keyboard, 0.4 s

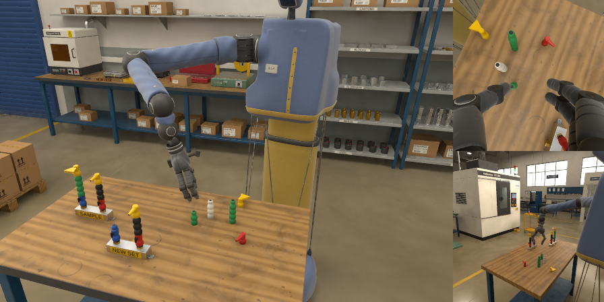R -130 668 1138, 33 94 -4, 2 -5 -100, 69, tips 0 -47 176, 15 45 178, -15 45 178. Camera 867, 0 40 92, 100 -1 0

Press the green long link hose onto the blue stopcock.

> d69 f20 w49 k2 e24 l13
